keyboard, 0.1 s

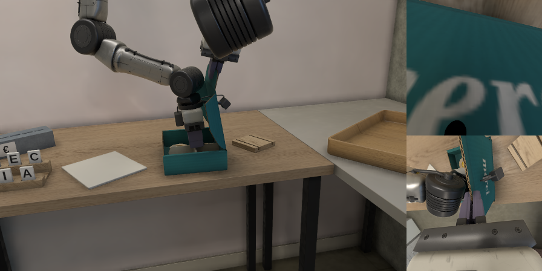R 21 134 923, -27 91 31, 96 24 12, 2. L -35 329 930, 9 100 1, 13 0 -99, 13. Base. Camera 1181, -1 32 95, 100 4 0

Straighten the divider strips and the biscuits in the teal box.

R> x2 L> a2 r6 s1
